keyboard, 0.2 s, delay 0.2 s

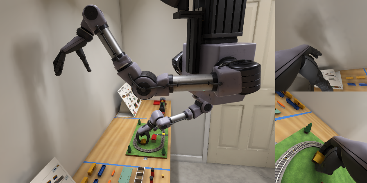R 6 717 1066, 1 100 3, -98 0 18, 32, tips 15 24 124, 23 71 125, 5 71 125, -12 43 55, -28 40 51. L -266 121 704, 0 100 0, 97 0 23, 96, tips 15 12 123, 26 -105 124, 5 -106 125, -16 -106 122, -40 -102 103. Base. Camera 1606, -2 30 95, 100 5 0

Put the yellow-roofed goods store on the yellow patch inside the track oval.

R> d3 r15 w3 z26 thumb 0 -5 0 index 0 6 0 middle 0 6 0 ring 0 -1 3 little 0 -1 3
